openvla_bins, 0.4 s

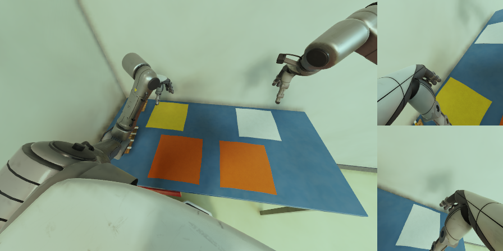R 366 -143 523, 0 61 79, 41 -72 56, 104, tips 9 -10 133, 25 112 135, 7 113 135, -11 113 131. L -126 -154 670, -3 61 79, -49 68 -54, 100, tips 9 7 134, 25 -109 136, 6 -110 135, -11 -110 131. Base. Head 24 52. Camera 791, 0 -61 -79

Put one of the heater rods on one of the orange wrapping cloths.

126 127 128 128 128 128 255 128 128 128 128 128 128 128 128 128 128 128 128 77 116 159 130 152 172 172 129 118 128 128 138 128 128 139 128 128 139 128 128 128 128 128 128
